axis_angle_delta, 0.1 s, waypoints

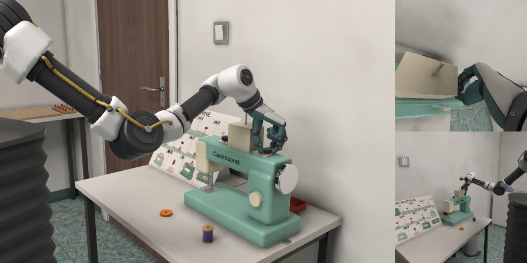R 549 -530 254, 0 0 -100, 73 -68 0, 20, tips 15 30 124, 24 64 126, 6 64 124, -10 40 60, -21 40 54. Base. Camera -429 -879 559, 84 49 -24, 51 -86 1

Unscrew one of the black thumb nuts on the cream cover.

position: 0.0 0.0 0.0; rotation: -0.05 -0.02 1.00 6.8; gripper: 0.5; thumb: 0.2 2.2 -0.8; index: -0.2 -1.3 -0.5; middle: 0.0 -0.9 -0.4; ring: 0.0 0.1 -0.3; little: 0.0 0.1 -0.2
base: -0.1 -0.1 -0.1
